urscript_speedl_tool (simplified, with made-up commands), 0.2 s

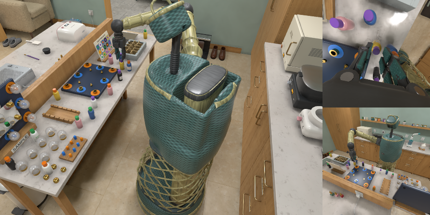R -279 903 1453, 0 100 0, 96 0 -28, 30. Base. Camera 1015, 2 70 71, 100 -2 0

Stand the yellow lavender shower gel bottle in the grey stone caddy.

speedl(in_tool([-0.002, 0.002, 0.081, 0.00, 0.00, 0.00]), a=5)
rq_move(187)
set_base([0.000, 0.000, 0.00])
